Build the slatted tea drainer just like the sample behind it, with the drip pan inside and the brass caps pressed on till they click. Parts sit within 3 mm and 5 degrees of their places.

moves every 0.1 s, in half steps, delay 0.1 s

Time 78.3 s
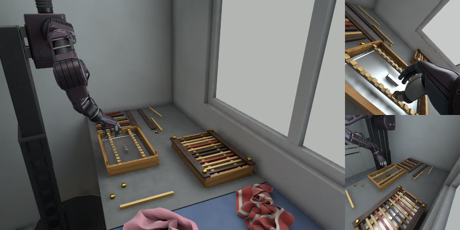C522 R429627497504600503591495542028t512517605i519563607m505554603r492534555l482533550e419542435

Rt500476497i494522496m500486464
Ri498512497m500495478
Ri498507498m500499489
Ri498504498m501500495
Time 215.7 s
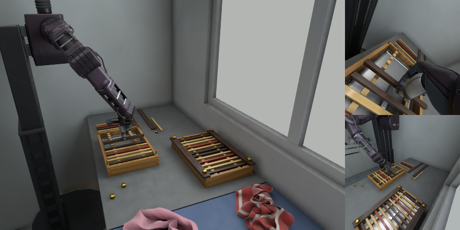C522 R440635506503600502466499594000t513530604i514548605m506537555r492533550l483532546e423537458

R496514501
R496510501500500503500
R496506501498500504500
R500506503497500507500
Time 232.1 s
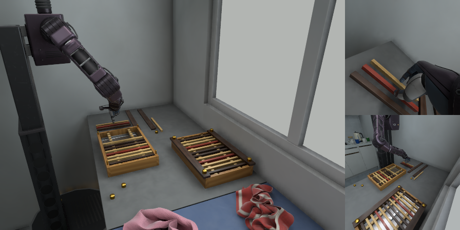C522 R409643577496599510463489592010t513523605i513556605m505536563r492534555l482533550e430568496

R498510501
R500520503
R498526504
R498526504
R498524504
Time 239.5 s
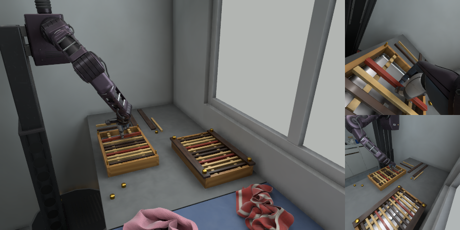C522 R435639517501600505462496593000t513529605i513548605m505537555r492533550l483532546e425542462

R501510504
R501510502
hold
R498504501
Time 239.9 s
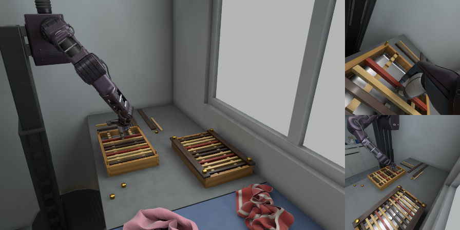C522 R435641518499600504462496593000t513529605i513548605m505537555r492533550l483532546e426544464

hold
hold
hold
Rt501506498i501494498
Rt500499500i500499500
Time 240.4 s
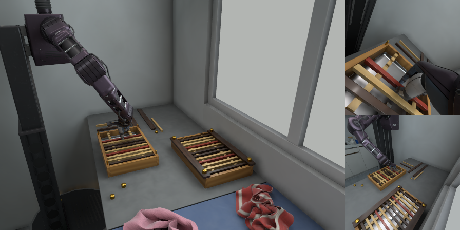C522 R435641518499600504463496593000t513529605i513548605m505537555r492533550l483532546e426545464

Rt500498500i500502500
Rt500496500i499504500
Rt500494500i499507500m500500502r500500501l500500501
Rt500494500i499507500m500501503r500500503l500500503
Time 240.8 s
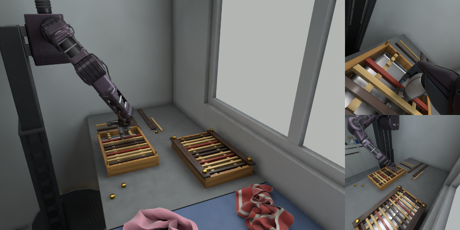C522 R435641518499600504463496593004t513527604i513551605m505537555r492533550l483532546e426545464

Rt500493500i500504500m500500504
Rm500500502
Rt499493501m500500502r500500502l500501502
Rm500500502
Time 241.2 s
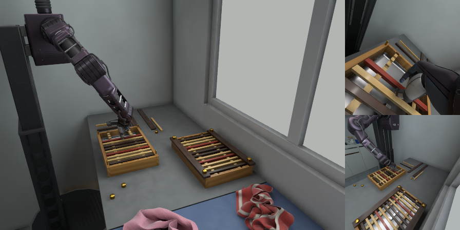C522 R435641518499600504462496593008t513525604i513556605m506537558r492533553l483532549e426545464

R500490500r500500502
R502474499t500493501m500500502
R495458511t500493501m500500502
R484444533
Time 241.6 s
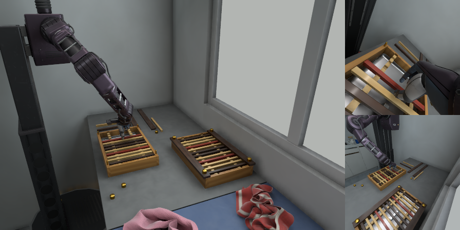C522 R435638518499600504463496593013t512521605i513556605m506537561r492533555l482533550e426543463

R471444562t500502500e520470503
R462458585t500504500
R458474600t500505500
R455486606498500501500
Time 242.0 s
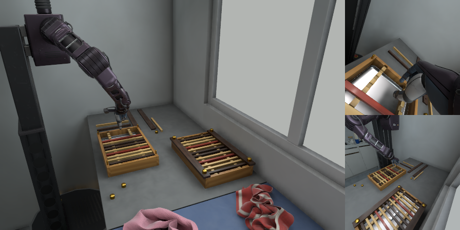C522 R430629530500600504462496593013t513521605i513556605m506537562r492533555l482533550e429538463

R453492604
R453496604497500500500
R452498605
R452500602
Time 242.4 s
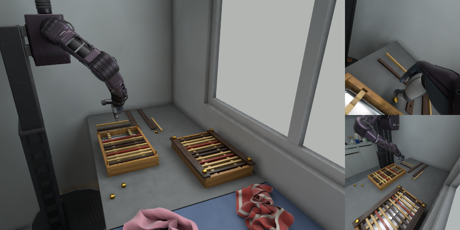C522 R421628551499600502462498592010t513523605i513556605m506537562r492533555l482533550e435544474

R454506598499502498500
R458510593
R462518588
R463526583
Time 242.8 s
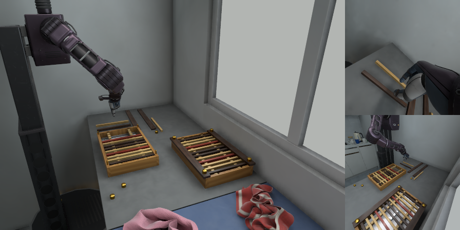C522 R413629570500600501462499593010t513523605i513556605m506537562r492533555l482533550e435557487

R466536570498500501500
R474548557
R483552539
R491546521
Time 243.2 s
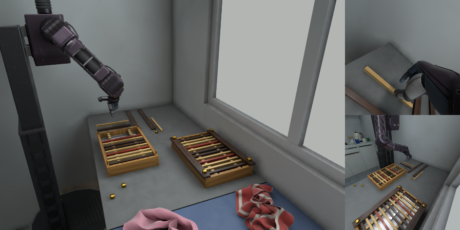C522 R407637583499600500462499593010t513523605i513556605m506537562r492533555l482533550e433567501

R496532508
hold
R497504500
hold
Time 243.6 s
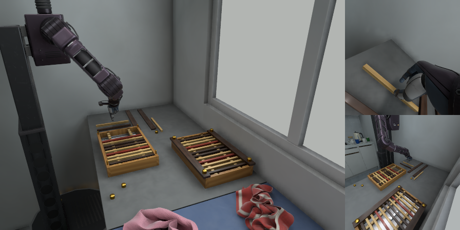C522 R406642585499600501462499593010t513523605i513556605m506537562r492533555l482533550e430570505

R498500501499502498500
hold
hold
R502510499t500498500i500502500
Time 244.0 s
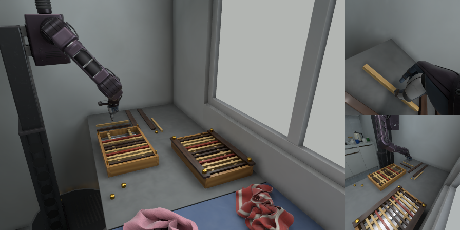C522 R406642584500600500463500593010t513523605i513556605m506537562r492533555l482533550e430571505

R503520498
R502528499
R500528500
R500526500
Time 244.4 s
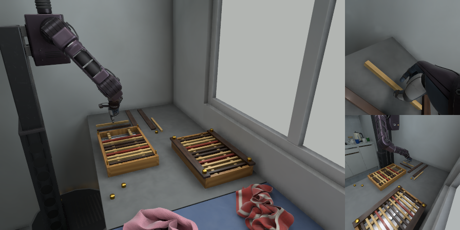C522 R407647584500600500463500593013t513521605i513558605m506537562r492533555l482533550e429571506

R498522501
R498514501
R498506501
hold
